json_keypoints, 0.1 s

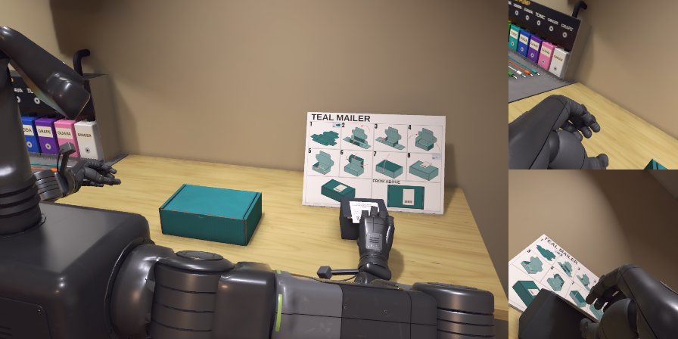R 587 -438 78, 93 0 -37, 37 0 93, 20, tips 15 30 124, 21 66 125, 4 66 125, -12 65 122, -27 68 109. L 544 248 160, 70 -54 -47, -66 -73 -15, 31, tips 15 -24 125, 21 -70 126, 4 -70 126, -12 -70 122, -28 -73 109. Base. Camera -304 -394 608, 88 25 -40, 26 -97 -2
{"right": {"points": [475.2, -437.2, 121.4, 579.6, -437.6, 58.8, 594.3, -437.5, 96.4], "thumb": [15.3, 30.4, 123.7], "index": [21.1, 65.5, 125.3], "middle": [3.7, 66.1, 125.3], "ring": [-12.4, 65.3, 121.8], "little": [-27.3, 67.7, 109.0]}, "left": {"points": [460.3, 312.1, 216.7, 527.6, 229.3, 156.3, 561.2, 266.4, 164.1], "thumb": [15.0, -24.2, 124.6], "index": [21.3, -69.9, 125.7], "middle": [3.7, -70.1, 125.8], "ring": [-12.3, -70.5, 121.6], "little": [-28.0, -72.8, 109.3]}, "base": [0.0, 0.0, 0.000]}

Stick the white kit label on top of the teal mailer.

{"right": {"points": [494.0, -436.8, 121.7, 598.8, -437.5, 60.5, 612.2, -437.4, 94.1], "thumb": [15.4, 32.1, 123.8], "index": [21.2, 63.5, 125.3], "middle": [3.7, 65.1, 125.3], "ring": [-12.5, 60.3, 121.8], "little": [-27.3, 62.7, 109.0]}, "left": {"points": [460.0, 312.8, 216.8, 527.2, 229.7, 156.6, 561.0, 267.0, 164.4], "thumb": [15.1, -24.0, 124.6], "little": [-28.0, -72.9, 109.3]}}
